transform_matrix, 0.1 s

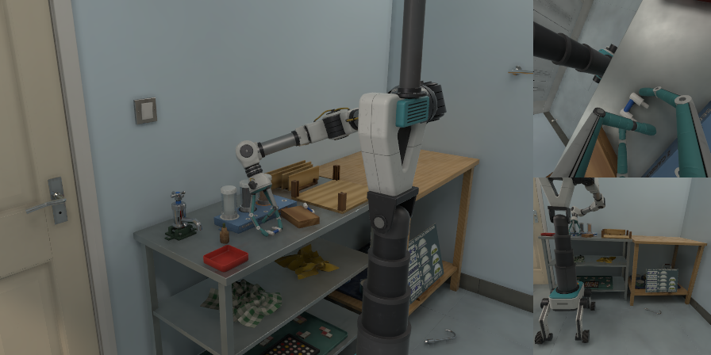R 420 35 839, -50 -1 -87, 87 3 -50, 81, tips 0 53 154, 37 22 201, -38 23 200. Base. Camera -608 1134 1506, 67 -68 -30, -72 -70 -1
matrix: -0.029 0.866 -0.499 0.420 1.000 0.025 -0.014 0.035 0.001 -0.499 -0.867 0.839; gripper: 0.081; thumb: 0.000 0.053 0.154; index: 0.037 0.022 0.201; middle: -0.038 0.023 0.200
base: 0.000 0.000 0.000

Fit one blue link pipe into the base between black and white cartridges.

matrix: -0.029 0.866 -0.499 0.420 1.000 0.025 -0.014 0.035 0.000 -0.499 -0.867 0.839; gripper: 0.083; thumb: 0.000 0.054 0.154; index: 0.039 0.024 0.199; middle: -0.038 0.022 0.199
